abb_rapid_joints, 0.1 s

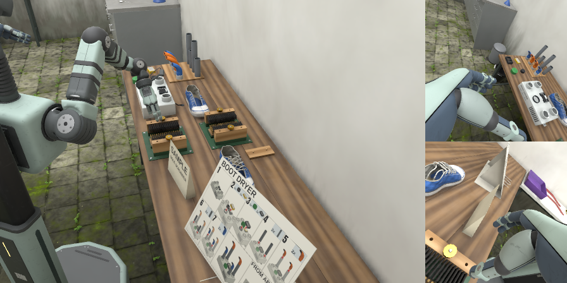R joints 138 -5 8 95 60 -61 111, 441 -301 213, 11 -17 -98, -83 -55 0, 70, tips 12 -2 104, 20 81 105, 5 81 105, -8 34 56. L joints 153 77 73 106 72 -18 18, 479 313 449, 36 -84 -42, -77 -51 38, 81, tips 13 10 103, 18 -89 104, 3 -89 105, -11 -90 102. Torso joints 695. Base. Camera -663 -907 967, 77 25 -59, 32 -95 1
T_ROB_R: MoveAbsJ [137.8,-5.1,7.8,94.8,59.7,-61.2,110.8], vmax, fine, tool0;
T_ROB_R: g_MoveTo 70.4;
T_ROB_R: Set_thumb [12.3,-2.3,104.4];
T_ROB_R: Set_index [20.3,80.9,105.1];
T_ROB_R: Set_middle [5.4,80.6,105.3];
T_ROB_R: Set_ring [-8.3,33.5,55.6];
T_ROB_L: MoveAbsJ [152.7,77.3,73.4,105.6,72.0,-18.4,18.2], vmax, fine, tool0;
T_ROB_L: g_MoveTo 80.6;
T_ROB_L: Set_thumb [12.6,10.3,103.3];
T_ROB_L: Set_index [17.7,-89.0,104.3];
T_ROB_L: Set_middle [3.4,-89.5,105.3];
T_ROB_L: Set_ring [-10.6,-90.1,102.1];
Set_torso [694.9];
Set_base [0.0,0.0,0.0];

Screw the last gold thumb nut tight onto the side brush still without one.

Stop;
